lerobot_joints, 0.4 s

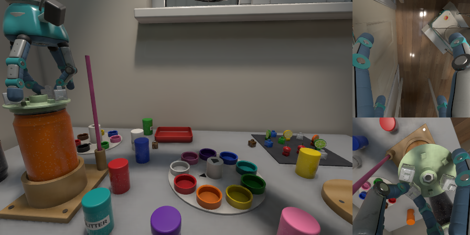R joints 101 36 -78 76 103 -91 5, 518 -88 201, 1 0 -100, 56 83 1, 12, tips 0 -12 122, 76 0 121, 0 13 122, -75 0 122. L joints 96 71 -52 107 -64 113 -25, 388 266 340, 0 0 -100, 0 -100 0, 126, tips 0 73 123, 73 0 123, 0 -73 123, -73 0 123. Torso joints 393. Base. Head -42 16. Camera 146 -62 232, 71 -64 -28, -67 -74 0
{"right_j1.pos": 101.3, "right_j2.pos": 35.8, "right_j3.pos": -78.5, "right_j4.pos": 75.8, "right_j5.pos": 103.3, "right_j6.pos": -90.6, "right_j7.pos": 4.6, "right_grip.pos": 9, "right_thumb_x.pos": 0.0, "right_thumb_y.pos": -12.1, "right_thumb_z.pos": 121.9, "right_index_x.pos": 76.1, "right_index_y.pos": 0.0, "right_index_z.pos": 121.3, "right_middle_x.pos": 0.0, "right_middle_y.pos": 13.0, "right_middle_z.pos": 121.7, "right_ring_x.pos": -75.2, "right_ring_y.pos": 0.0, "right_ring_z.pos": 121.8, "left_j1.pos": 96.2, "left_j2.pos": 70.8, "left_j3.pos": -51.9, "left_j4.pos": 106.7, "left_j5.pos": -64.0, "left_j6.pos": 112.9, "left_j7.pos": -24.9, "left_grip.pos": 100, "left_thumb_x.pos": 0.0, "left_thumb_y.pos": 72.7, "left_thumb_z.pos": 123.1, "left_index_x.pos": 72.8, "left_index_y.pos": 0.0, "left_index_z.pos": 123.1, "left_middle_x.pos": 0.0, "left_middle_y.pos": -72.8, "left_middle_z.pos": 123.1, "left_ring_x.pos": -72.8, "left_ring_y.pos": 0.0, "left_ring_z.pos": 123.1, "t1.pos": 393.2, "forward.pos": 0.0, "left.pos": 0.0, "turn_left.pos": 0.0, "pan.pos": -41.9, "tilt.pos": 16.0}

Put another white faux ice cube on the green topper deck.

{"right_j1.pos": 101.2, "right_j2.pos": 35.9, "right_j3.pos": -78.5, "right_j4.pos": 76.0, "right_j5.pos": 103.3, "right_j6.pos": -90.6, "right_j7.pos": 4.7, "right_grip.pos": 13, "right_thumb_x.pos": 0.0, "right_thumb_y.pos": -15.8, "right_thumb_z.pos": 122.4, "right_index_x.pos": 75.7, "right_index_y.pos": 0.0, "right_index_z.pos": 121.4, "right_middle_x.pos": 0.0, "right_middle_y.pos": 15.8, "right_middle_z.pos": 122.1, "right_ring_x.pos": -76.0, "right_ring_y.pos": 0.0, "right_ring_z.pos": 121.9, "left_j1.pos": 96.2, "left_j2.pos": 70.8, "left_j3.pos": -51.9, "left_j4.pos": 106.7, "left_j5.pos": -64.1, "left_j6.pos": 113.0, "left_j7.pos": -24.9, "left_grip.pos": 100, "left_thumb_x.pos": 0.0, "left_thumb_y.pos": 72.7, "left_thumb_z.pos": 123.1, "left_index_x.pos": 72.8, "left_index_y.pos": 0.0, "left_index_z.pos": 123.1, "left_middle_x.pos": 0.0, "left_middle_y.pos": -72.8, "left_middle_z.pos": 123.1, "left_ring_x.pos": -72.8, "left_ring_y.pos": 0.0, "left_ring_z.pos": 123.1, "t1.pos": 393.2, "forward.pos": 0.2, "left.pos": 0.0, "turn_left.pos": 0.0, "pan.pos": -41.9, "tilt.pos": 16.0}
